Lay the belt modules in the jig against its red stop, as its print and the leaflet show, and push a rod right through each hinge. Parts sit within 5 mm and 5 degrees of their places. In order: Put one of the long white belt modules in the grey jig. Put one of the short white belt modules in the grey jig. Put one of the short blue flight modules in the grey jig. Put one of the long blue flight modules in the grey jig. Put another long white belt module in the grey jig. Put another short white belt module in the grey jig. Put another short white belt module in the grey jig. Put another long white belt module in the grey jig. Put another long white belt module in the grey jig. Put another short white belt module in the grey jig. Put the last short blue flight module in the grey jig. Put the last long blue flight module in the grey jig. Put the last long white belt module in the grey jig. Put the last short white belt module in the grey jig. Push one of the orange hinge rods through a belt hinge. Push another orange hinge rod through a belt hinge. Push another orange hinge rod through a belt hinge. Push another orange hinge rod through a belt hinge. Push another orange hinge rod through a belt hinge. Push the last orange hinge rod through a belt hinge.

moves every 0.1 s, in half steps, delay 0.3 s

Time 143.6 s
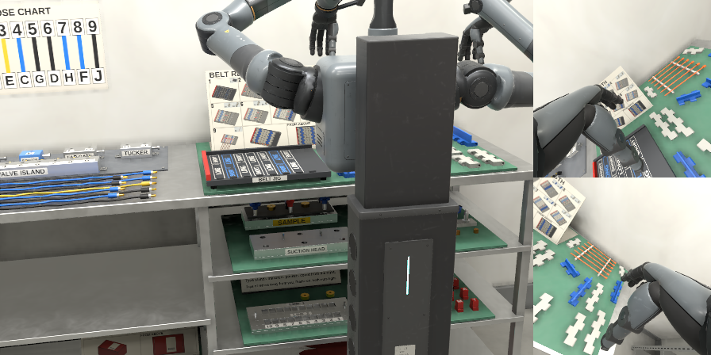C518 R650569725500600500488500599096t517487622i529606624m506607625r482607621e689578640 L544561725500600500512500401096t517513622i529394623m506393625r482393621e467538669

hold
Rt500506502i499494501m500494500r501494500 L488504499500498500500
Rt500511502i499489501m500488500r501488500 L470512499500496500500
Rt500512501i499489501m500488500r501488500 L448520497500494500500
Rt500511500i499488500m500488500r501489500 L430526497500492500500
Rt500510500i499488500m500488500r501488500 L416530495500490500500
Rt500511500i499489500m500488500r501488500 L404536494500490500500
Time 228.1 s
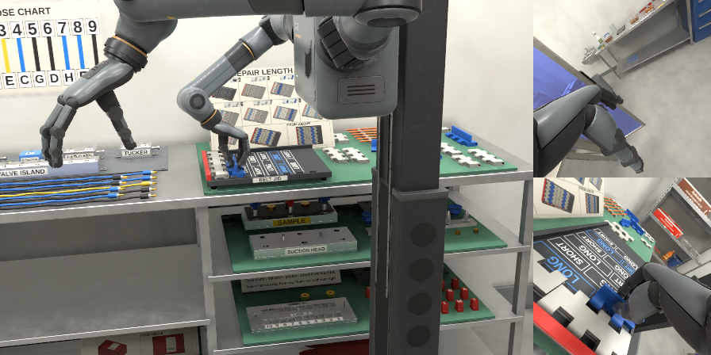C518 R474633694504600499596497527001t517538623i524556625m506554624r487551621e508540725 L433562484500600501585500552096t517513622i529394623m506393625r482393621e541508476

Rt500499500i500502500m500501500
Rt500498500i500502500m500502500r500502499
Rt500498500i500502500m500503500r500503500
Rt500494500i501507500m500507500r499507500
Rt500492500i501509500m500510500r499512500
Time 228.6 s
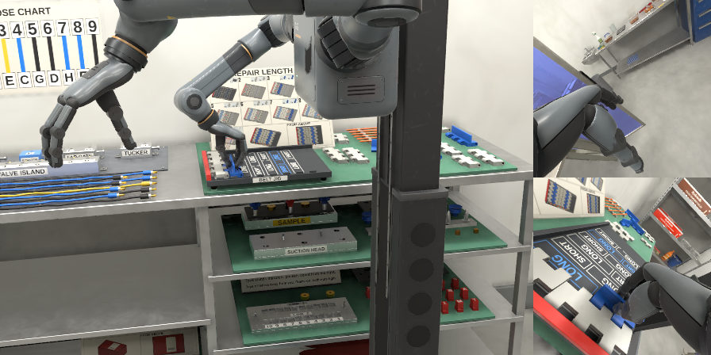C518 R472633693504600499596497528004t517536624i524557625m506555625r487552622e507541725 L433562484500600501585500552096t517513622i529394623m506393625r482393621e541508476

Rt500494500i501507499r499511500
Rt500495500
Rt500498500
Rt500499500
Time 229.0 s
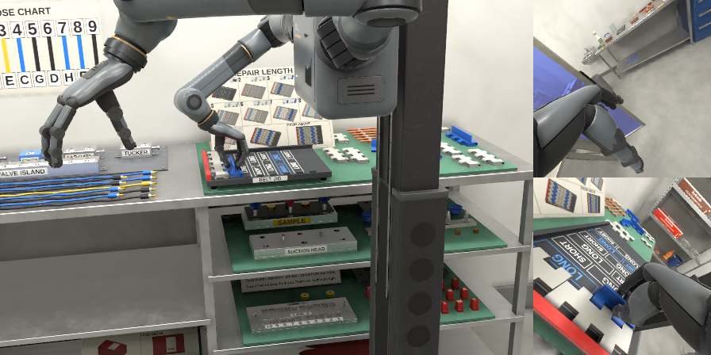C518 R472633693504600499596497527012t517533623i525561625m506560625r487557621e507541725 L433562484500600501585500552096t517513622i529394623m506393625r482393621e541508476

R500500500502502500500
R494500503502514504500
R485500505501522506500
R488500503502518504500
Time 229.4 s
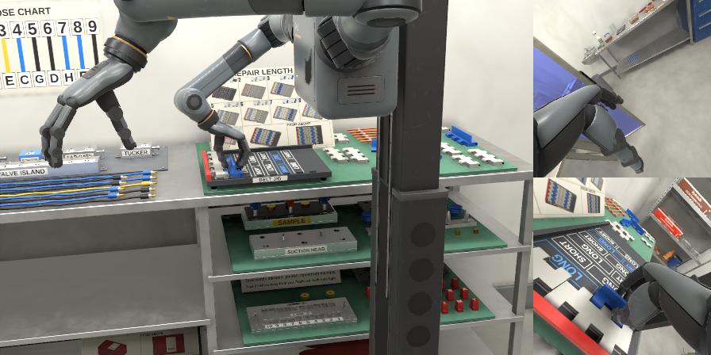C518 R472633693504600499596497527023t517527623i525567624m506566625r486566621e507541725 L433562484500600501585500552096t517513622i529394623m506393625r482393621e541508476

R492500501
hold
hold
hold
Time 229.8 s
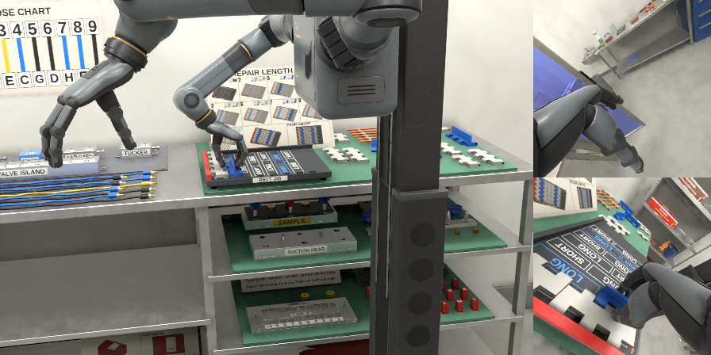C518 R470633694501600500599499516023t517527623i525567624m506566625r486567621e507541725 L433562484500600501585500552096t517513622i529394623m506393625r482393621e541508476

R506482501
R514462501
R523448510500498500500
R536446520500496500500
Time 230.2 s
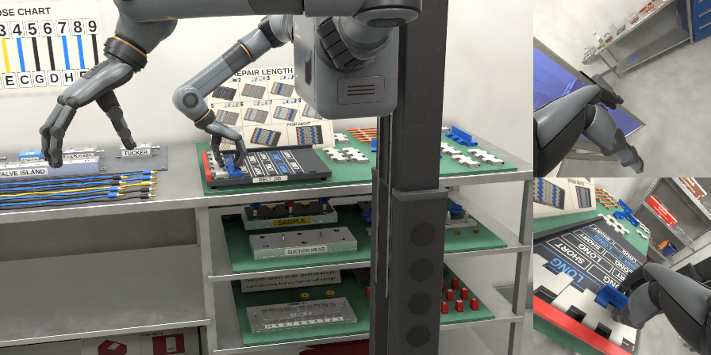C518 R470632694501600500599499516023t517527623i525567624m506566625r486567621e507541725 L433562483500600501585500552096t517513622i529394623m506393625r482393621e541508476

R554464540500492500500
R572488558500488500500
R582500567500486500500
R581500569500488500500
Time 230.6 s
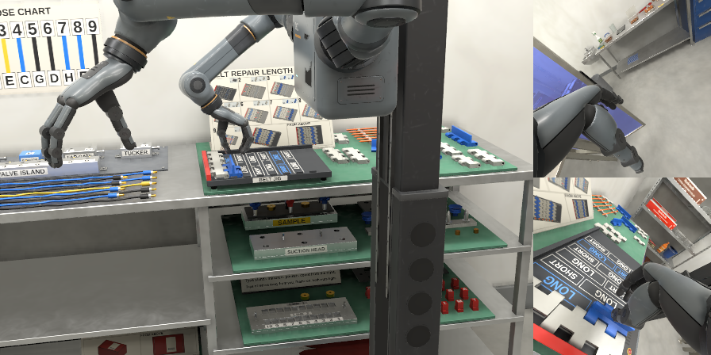C518 R476622697500600500598500518023t517527623i525567624m506566625r486567621e510527726 L433562484500600501585500552096t517513622i529394623m506393625r482393621e541508476

R579500570500488500500
R581500571500486500500
R583500569500486498500
R583500571500488498500
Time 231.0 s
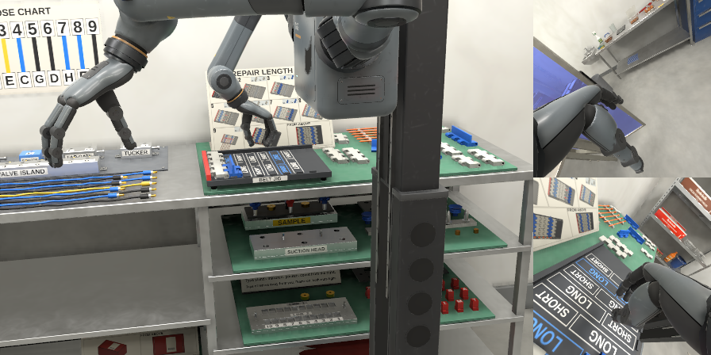C518 R494622712500600500596500527023t517527623i525567624m506566625r486567621e508500718 L433562484500600501585500552096t517513622i529394623m506393625r482393621e541508476

R583502571500488500500
R581500569500486500500
R583500569502486500500
R583500569502488500500
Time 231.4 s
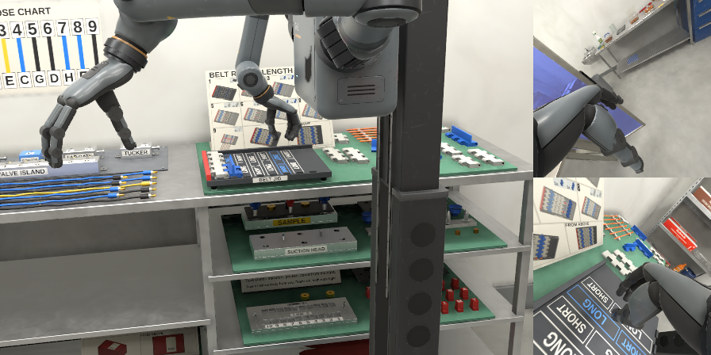C518 R509622725500600500594500535023t517527623i525567624m506566625r486567621e507490711 L433562483500600501585500552096t517513622i529394623m506393625r482393621e541508476

R583500569500488498500
R581500569500488498500
R574500564502488500500
R565500555502490500500
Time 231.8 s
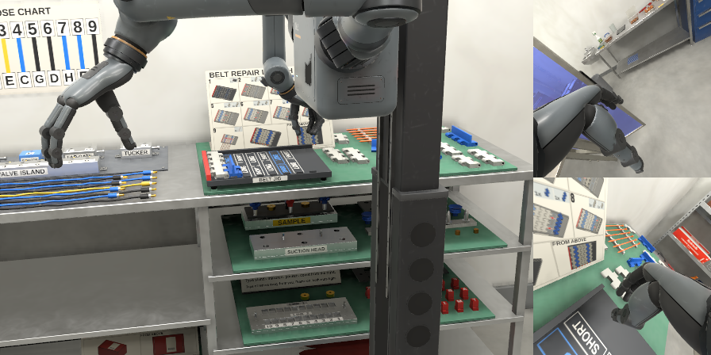C518 R528622740499600500590501544023t517527623i525567624m506566625r486567621e508489710 L433562483500600501585500552096t517513622i529394623m506393625r482393621e541508476

R554500544502492500500
R541500532500494500500
R522498518
hold
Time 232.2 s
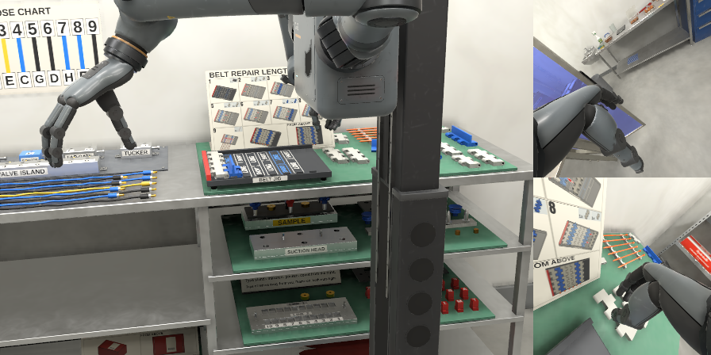C518 R545622755500600500585500552023t517527623i525567624m506566625r486567621e510493713 L433562484500600501585500552096t517513622i529394623m506393625r482393621e541508476

hold
hold
B496500500
B483500500
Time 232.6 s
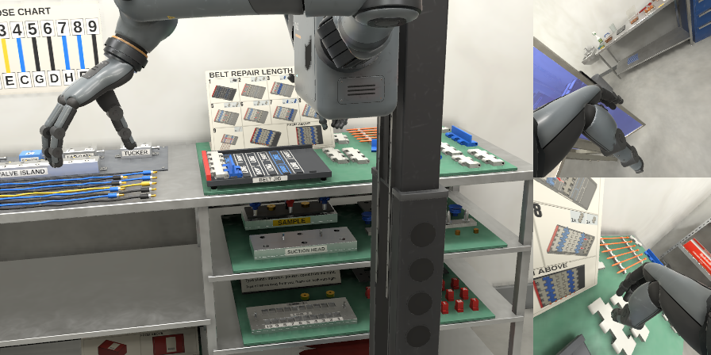C518 R550622758500600500584501554023t517527623i525567624m506566625r486567621e511494715 L433562484500600501585500552096t517513622i529394623m506393625r482393621e541508476

B467500500
B455500500
B452500500
B457500500
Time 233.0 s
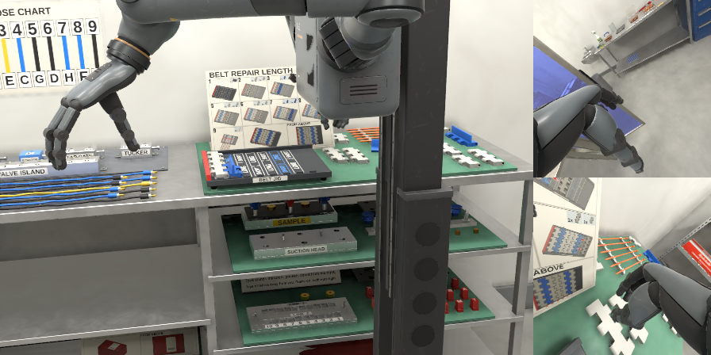C518 R552622759501600500584500554023t517527623i525567624m506566625r486567621e514494715 L436563484501600501585499552096t517513622i529394623m506393625r482393621e544508476

B469500500
B485500499
B498500491
B502500477
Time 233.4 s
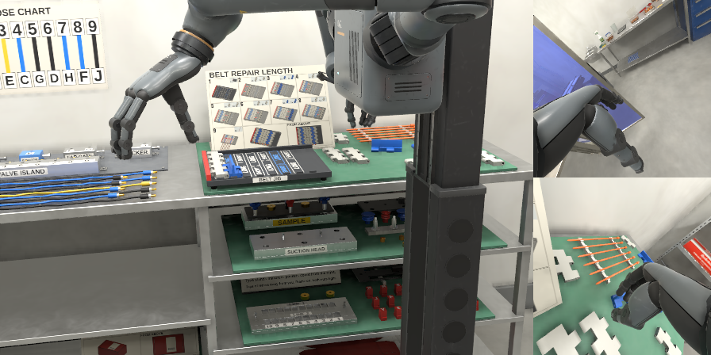C518 R573622762499600500584501554023t517527623i525567624m506566625r486567621e533494718 L457561487499600501585500553096t517513622i529394623m506393625r482393621e563508479

R498500500 L494502501 B501500458
B500500444
R512502503 L507492507 B500500435
R506502503 B499500434
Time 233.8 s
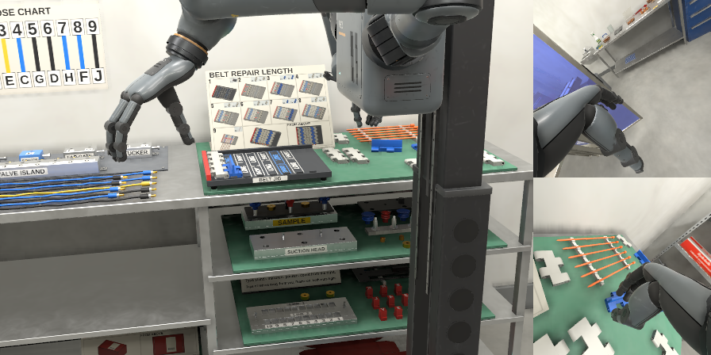C518 R580622762500600500586500550023t517527623i525567624m506566625r486567621e539494720 L452563492500600501587499549096t517513622i529394623m506393625r482393621e563508480

R498500500 B499500437
L496504498 B500500446
B501500459
L502500498 B500500477
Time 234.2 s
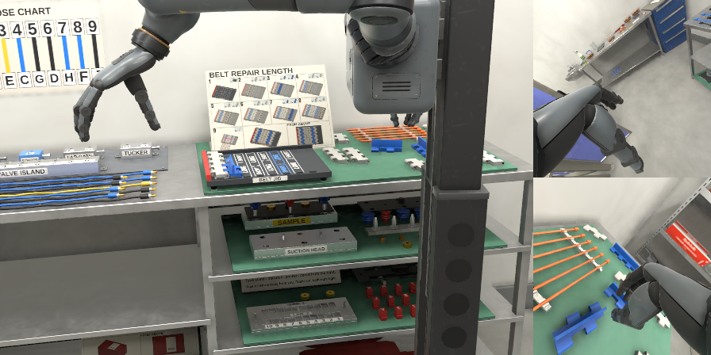C518 R612623759500600500594500533023t517527623i525567624m506566625r486567621e561494725 L434562519500600501595500531096t517513622i529394623m506393625r482393621e540508485

R500500502 L502498496
R498500502 L503500494
hold
R498498498
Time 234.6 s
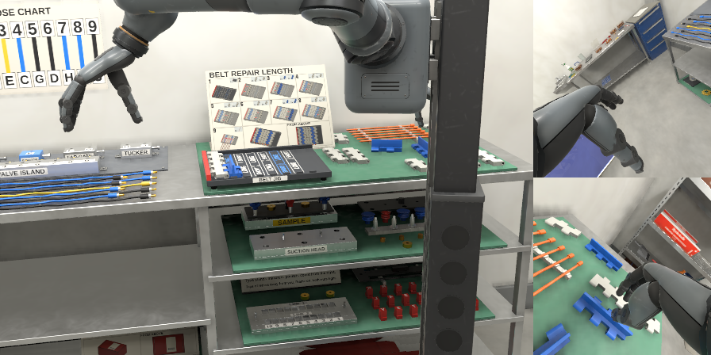C518 R628623754500600500597500522023t517527623i525567624m506566625r486567621e576494726 L425562535500600500598500521096t517513622i529394623m506393625r482393621e525508491

hold
hold
hold
hold
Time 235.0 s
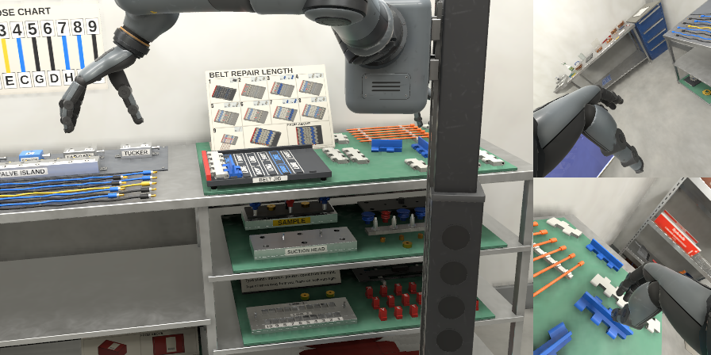C518 R626622754500600500597500523023t517527623i525567624m506566625r486567621e576494726 L426563533500600501598500522096t517513622i529394623m506393625r482393621e526508490

hold
hold
R500518496
R503538492
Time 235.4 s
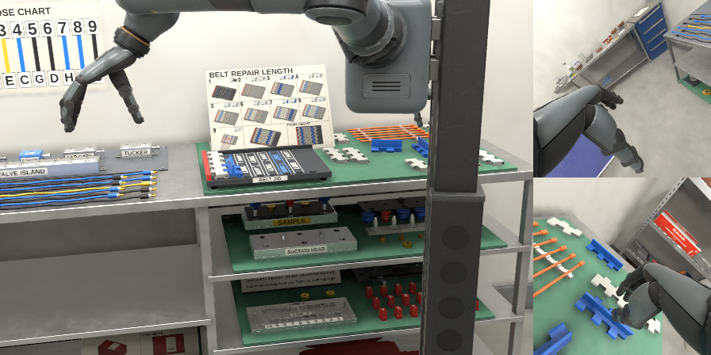C518 R627622754500600500597500523023t517527623i525567624m506566625r486567621e576494726 L426562533500600501598500522096t517513622i529394623m506393625r482393621e526508490

R503546494500502500500
R502540498
R500524500
hold
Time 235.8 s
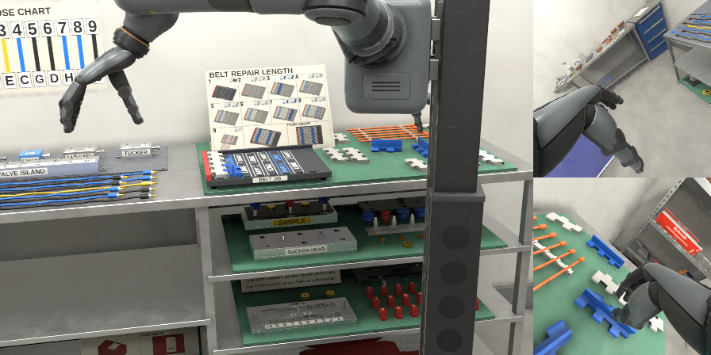C518 R627626753500600500597500523023t517527623i525567624m506566625r486567621e577498728 L426563533500600501598500521096t517513622i529394623m506393625r482393621e526508490

hold
hold
R500518496
R501536494t500503500i500498500m500497500r500496500
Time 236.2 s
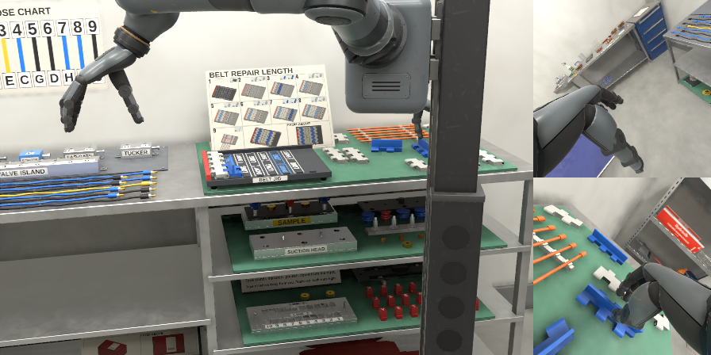C518 R627632753500600500598500522023t517527623i525567624m506566625r486567621e579502730 L426562533500600501598500521096t517513622i529394623m506393625r482393621e526508490

R498538496t500505500i500496500m500495500
R500530500m500496500r500496500
R500518500t500501500i500501500m500499500
Rt500507498i500497499m500498499
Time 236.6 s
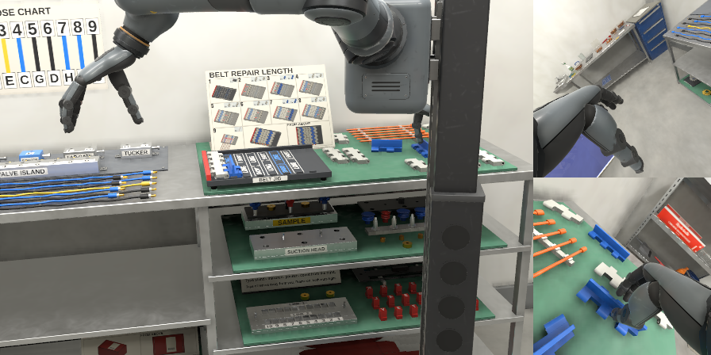C518 R627637752500600500597500522021t517528623i525566624m506565625r486565621e580505731 L426562533500600501598500521096t517513622i529394623m506393625r482393621e526508490

Rt500501500i500499500m500499500
Rt500506498i500496499m500498499r500495500
Rt500498501i500501501m500499500r500497500
Rt500501501i500497501m500496500r501494500
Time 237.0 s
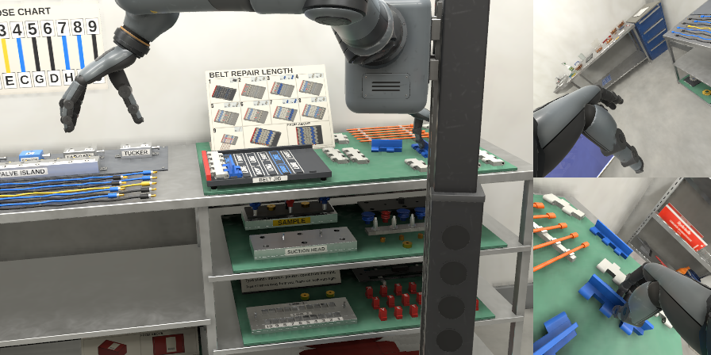C518 R627640752500600500597500522015t517532623i525564624m506562624r486562621e582509732 L426562533500600501598500521096t517513622i529394623m506393625r482393621e526508490

Rr501494500
Rt500503500i500495500m500496500r501494500
Rt500505500i499494500m500495500r500496499
Ri499494500
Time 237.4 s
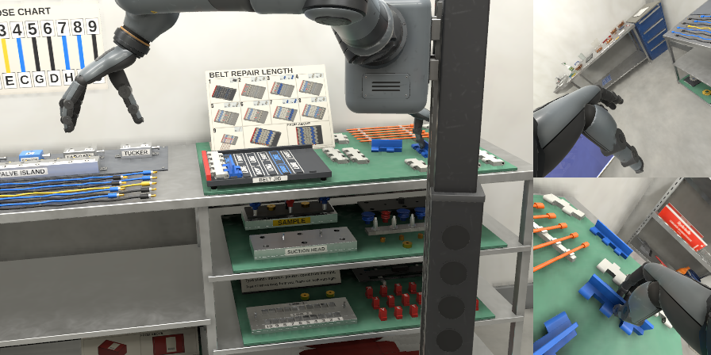C518 R627640752500600500597500522010t517534623i525561625m506559624r487557621e582509732 L426562533500600501598500521096t517513622i529394623m506393625r482393621e526508490

Rt500499500i500499499m500495500
Rt501506498i500496498m500499499r500497500
Rt502514495i499492497m500498498
Rt502522492i499489496m500497498r500498500
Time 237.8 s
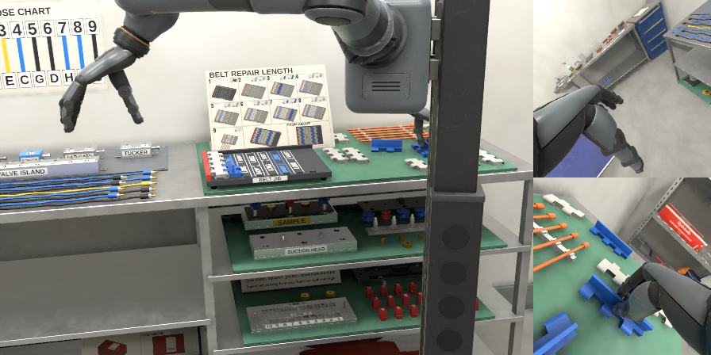C518 R627640752500600500597500522003t517536624i524557626m506555625r487552621e582509732 L426562533500600501598500521096t517513622i529394623m506393625r482393621e526508490

Rt502520492m500496498r500497499
Ri499489496r500496498
hold
Rt502519493
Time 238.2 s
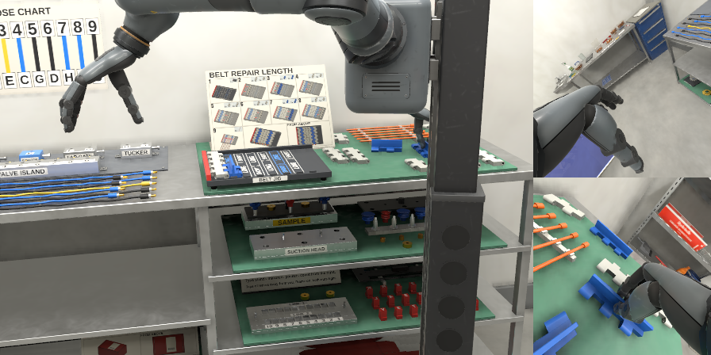C518 R627640752500600500597500522001t517537623i524556625m506554624r487551621e582509732 L426562533500600501598500521096t517513622i529394623m506393625r482393621e526508490

Ri499488495
hold
R500496500
R500482500
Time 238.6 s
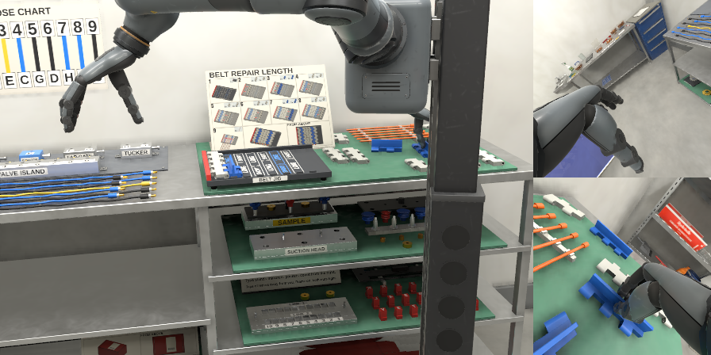C518 R627640752500600500597500522001t517538623i524556625m506554624r487551621e582509732 L426562533500600501598500521096t517513622i529394623m506393625r482393621e526508490

R500462500
R496442498
R484430496
R453442489
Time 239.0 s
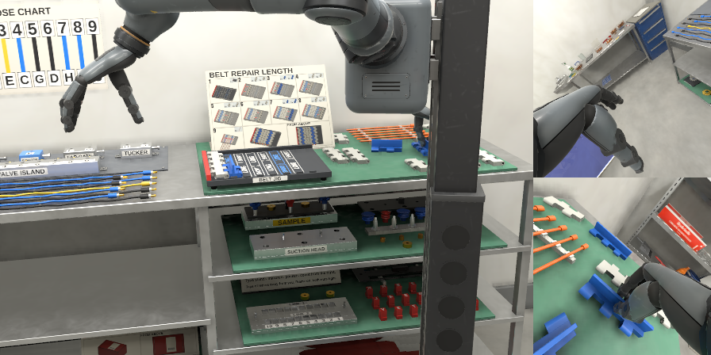C518 R627638752500600500597500522001t517537623i524556625m506554624r487551621e581507732 L426562533500600501598500521096t517513622i529394623m506393625r482393621e526508490

R419466484
R402486480500498500500 L500500500
R395498481 L500500500
R396502479 L500500502
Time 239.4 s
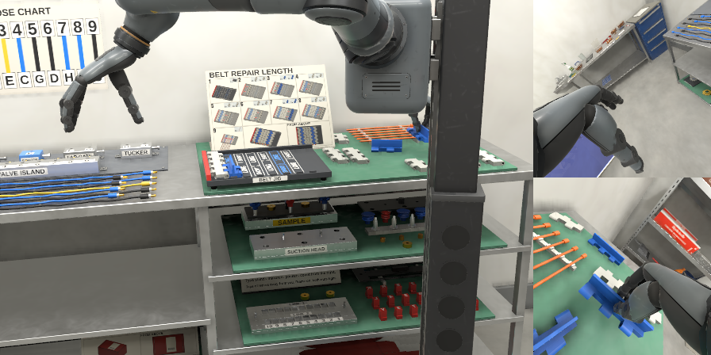C518 R620625750500600500598500522001t517537623i524556625m506554624r487551621e575496727 L426562533500600501598500521096t517513622i529394623m506393625r482393621e525508490

R396502479
R396500479
R396502477
R396502479
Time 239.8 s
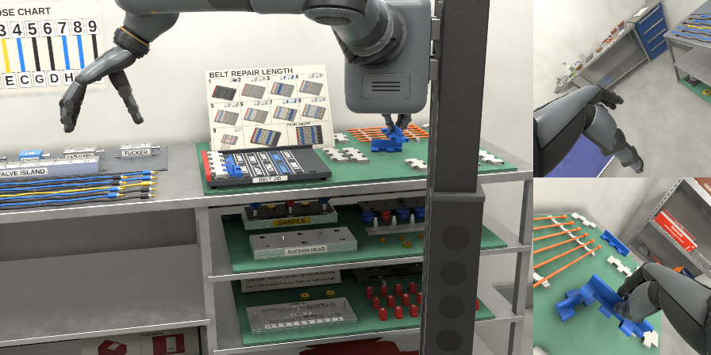C518 R600624747500600501597500523001t517537623i524556625m506554624r487551621e571491724 L426562533500600501598500521096t517513622i529394623m506393625r482393621e526508490

R395502481
R395502481500498500500
R396502479
R396500479
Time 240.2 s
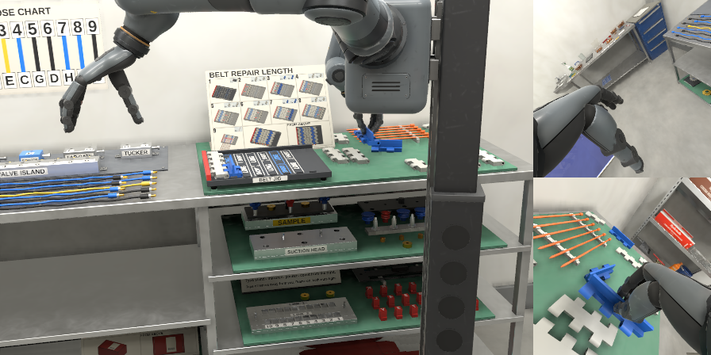C518 R574624742500600501597500523001t517537623i524556625m506554624r487551621e572492725 L426562533500600501598500521096t517513622i529394623m506393625r482393621e525508490

R396500479
R398502479500498500500
R398502479
R398502479500498500500e486626519
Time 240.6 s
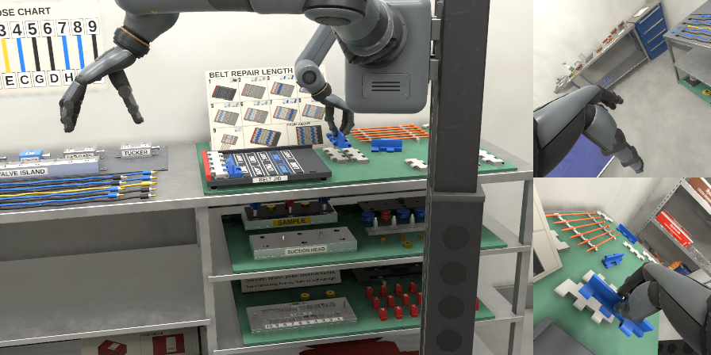C518 R551624738501600501597499525001t517537623i524556625m506554624r487551621e576504731 L426562533500600501598500521096t517513622i529394623m506393625r482393621e525508490

R398502479
R394502477500498500500 L500502496
R396502475500498500500e424568494
R396500477500496502500e412534493
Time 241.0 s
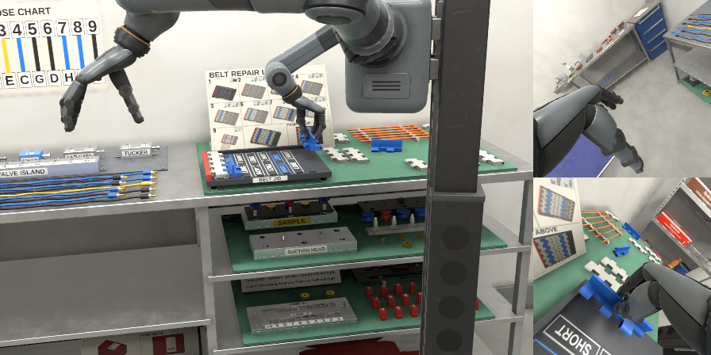C518 R531624734501600500597499526001t517537623i524556625m506554624r487551621e578531737 L426562533500600501598500521096t517513622i529394623m506393625r482393621e525508490

R396500479e405518488
R398500479500498500500e405508482
R401500482e404502476 L498498502
R411500485502498502500e412498473
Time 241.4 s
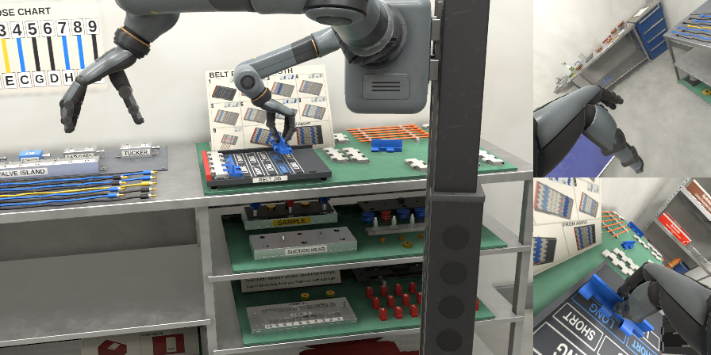C518 R505625728501600500596499528001t517537623i524556625m506554624r487551621e562546736 L426563533500600501598500521096t517513622i529394623m506393625r482393621e526508490

R423504486e426494472 L500500500
R441506488500498502500e444492476
R461506492
R480502498
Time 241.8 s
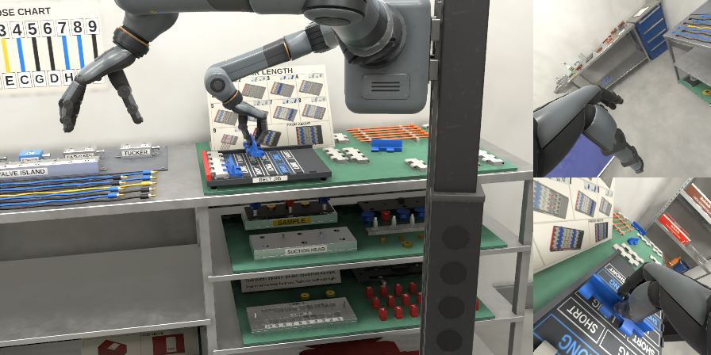C518 R485625725502600501596498529001t517537623i524556625m506554624r487551621e541548731 L426562533500600501598500521096t517513622i529394623m506393625r482393621e526508490

R494500499i499489496r500496498
hold
hold
R496512504504498500500
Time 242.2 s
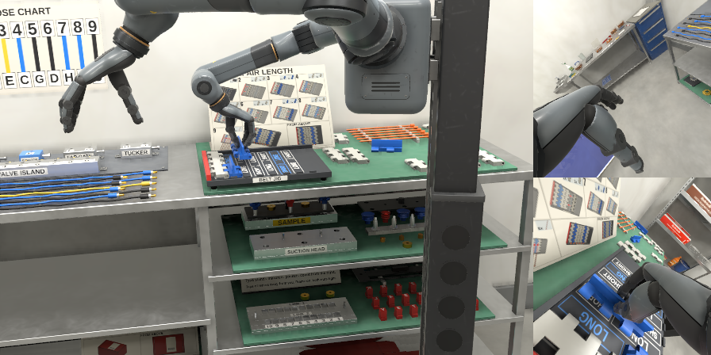C518 R477627723501600500595499530001t517537623i524556625m506554624r487551621e532548727 L426562533500600501598500521096t517513622i529394623m506393625r482393621e526508490

R489526507506494499500
R487528507
R487520505
R494510503
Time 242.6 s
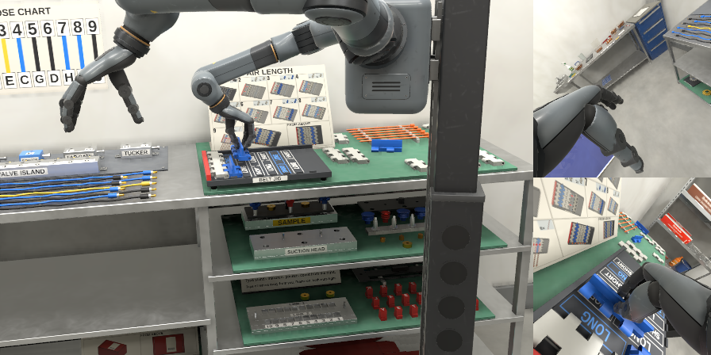C518 R477628724501600501595499530001t517538623i524556625m506554624r487550621e531548726 L426562533500600501598500521096t517513622i529394623m506393625r482393621e526508490

hold
hold
hold
R496500502
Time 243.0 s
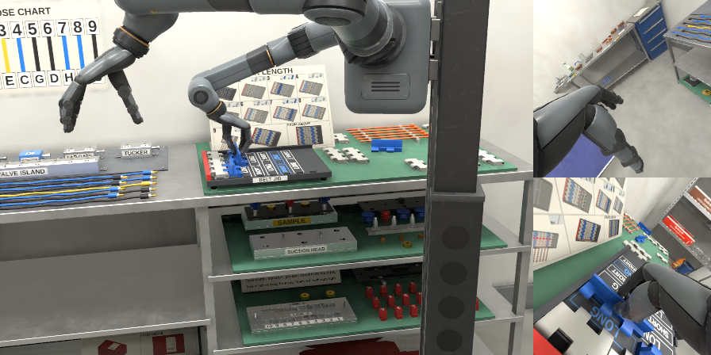C518 R474632725502600503595497532001t517538623i524556625m506554624r487550621e528550724 L426562533500600501598500521096t517513622i529394623m506393625r482393621e526508490

R490500501500502500500
R488500501
R488500499
R488498497
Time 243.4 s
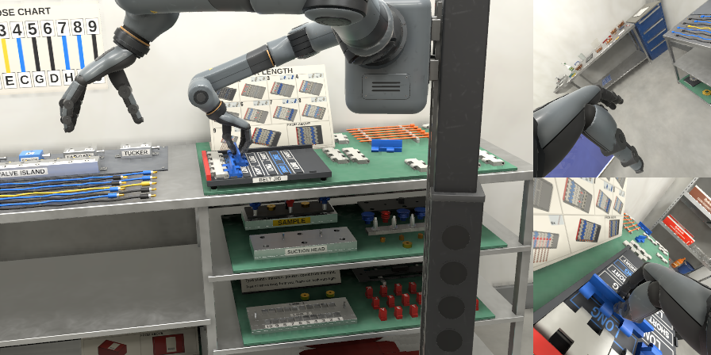C518 R474632725502600503595498532001t517538623i524556625m506554624r487550621e528551723 L426562533500600501598500521096t517513622i529394623m506393625r482393621e526508490

R488498497
R484500496
R482500496
R484500498
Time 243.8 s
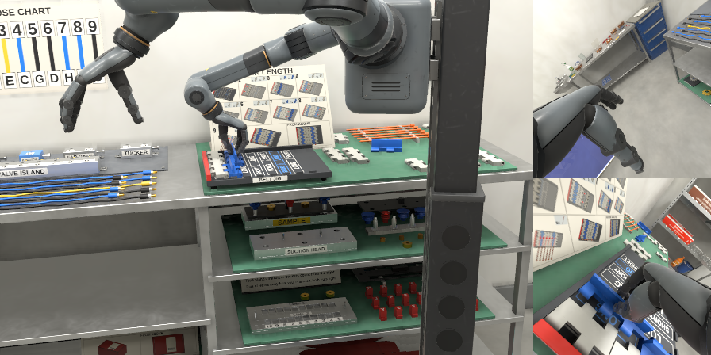C518 R471632725502600503595497531001t517538623i524556625m506554624r487550621e525551722 L426562533500600501598500521096t517513622i529394623m506393625r482393621e526508490

R488500499t501514495i499491497m500497499
Rt500505499i500497499m500499500r500499500
Rt500499500i500501500m500501500r500501500
Rt500499500r500502500
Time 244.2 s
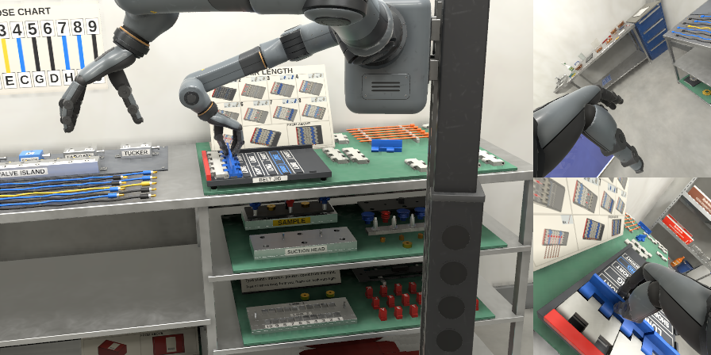C518 R468632724502600503595497531001t517538623i524556625m506554624r487550621e522552719 L426562533500600501598500521096t517513622i529394623m506393625r482393621e526508490

R500500500t500499500i500502500m500502500r500502500
Rt500498500i500502500m500503500r500503500
Rt500495500i501507500m500507500r499507500
Rt500491499i501509499m500510500r499510500
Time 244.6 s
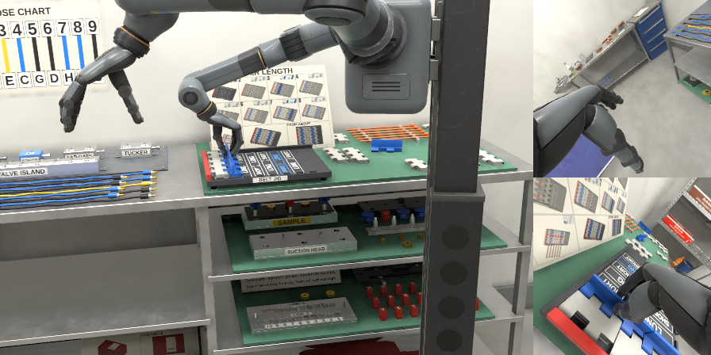C518 R467632724502600503595498532004t517535624i524557625m506555624r487551621e522552719 L426562533500600501598500521096t517513622i529394623m506393625r482393621e526508490

Rt500494499i501507499r499509500
Rt500496500i500503500r499508500
hold
hold
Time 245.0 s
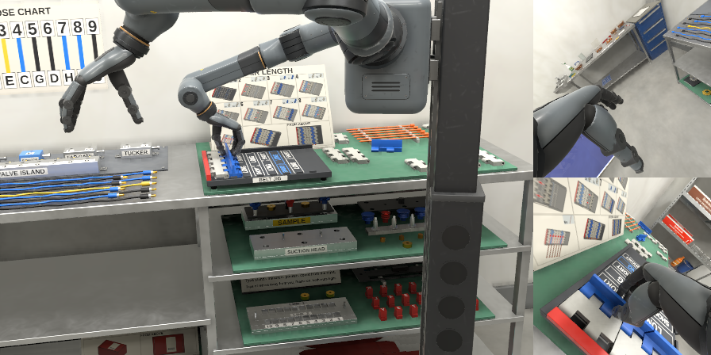C518 R467632724502600503595498532018t517529623i525565625m506563624r486560621e522552718 L426562533500600501598500521096t517513622i529394623m506393625r482393621e526508490

hold
R498500502498508502500
R493502505496518502500
R491502505496522502500
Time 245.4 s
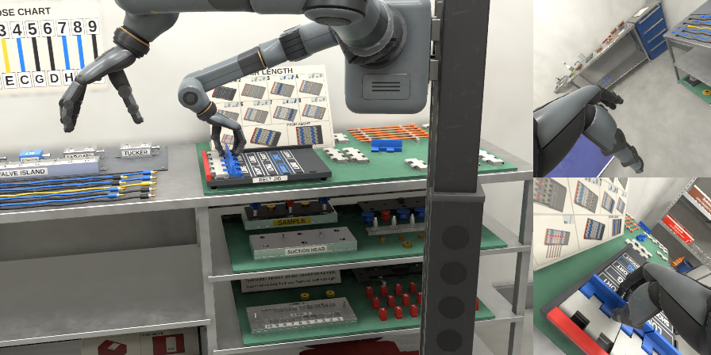C518 R467632724502600503595498532023t517527624i525567625m506566624r486566621e522552718 L426562533500600501598500521096t517513622i529394623m506393625r482393621e526508490

R492502503496520502500
R492500503
R494500499500504500500
R496500500
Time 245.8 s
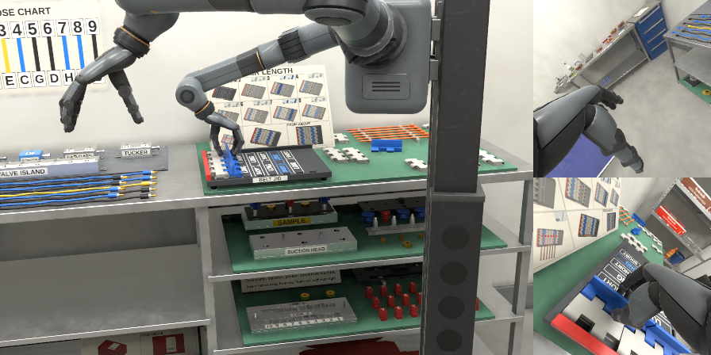C518 R466633725501600500598499519023t517527624i525566625m506566624r486566621e520553717 L426562533500600501598500521096t517513622i529394623m506393625r482393621e526508490

hold
R500500500
hold
R502496500
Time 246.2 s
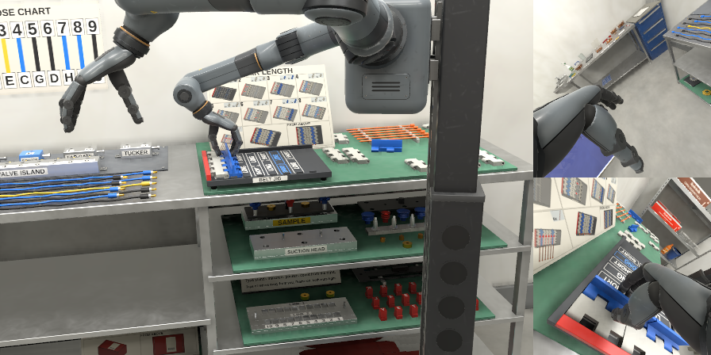C518 R464633725501600500599499516023t517527624i525566625m506566624r486566621e519553715 L426562533500600501598500521096t517513622i529394623m506393625r482393621e526508490

R506482501
R514464501
R526450505
R541446508t500498500i500502500m500503500r500503500e544460545
R569466513t500492500i501508500m500508500r499508500e565458553
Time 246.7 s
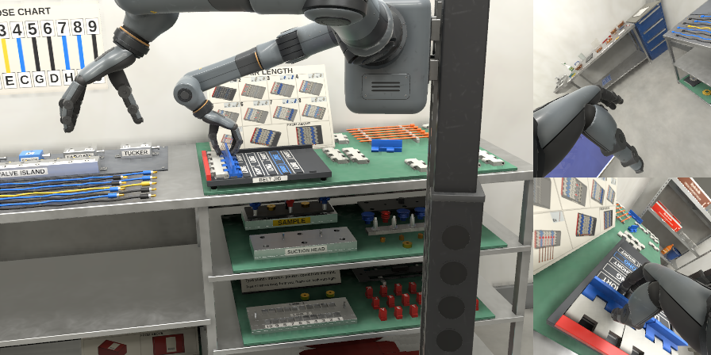C518 R465631725501600500599499516023t517527624i525566625m506566624r486566621e520552717 L426562533500600501598500521096t517513622i529394623m506393625r482393621e526508490

R595492516t500487500i501513500m500513500r499512500
R607506519r499511500
R609506519
R607506519
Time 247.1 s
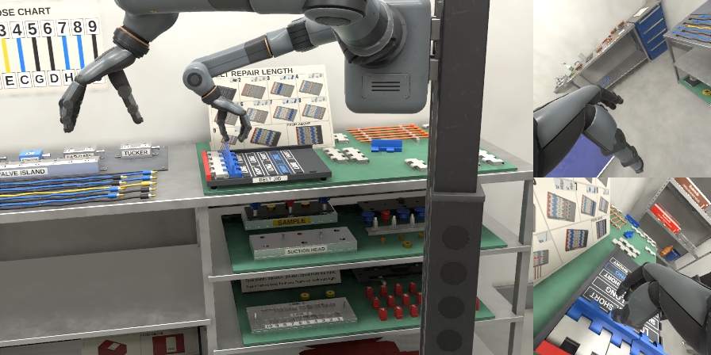C518 R474622727500600500599500516028t517525624i526569625m506569624r485569621e530545726 L426562533500600501598500521096t517513622i529394623m506393625r482393621e526508490

R607504519500500500500
R605504519
R607506519
R607506519
